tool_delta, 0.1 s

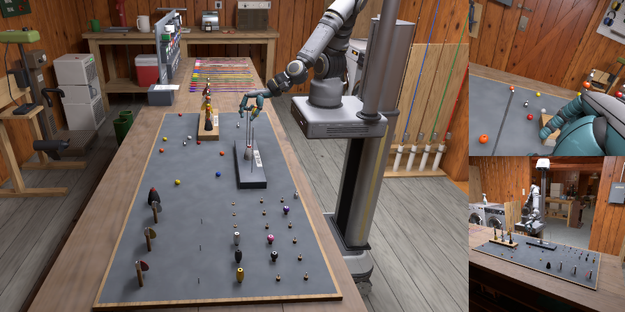R 45 409 1068, -33 88 -33, -90 -18 40, 11, tips 13 22 104, 13 55 105, 5 36 61. Base. Camera 535, 0 46 89, 100 0 0

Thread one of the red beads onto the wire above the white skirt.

R502536487504496479502t500500500i500501500m500500502 B500500500
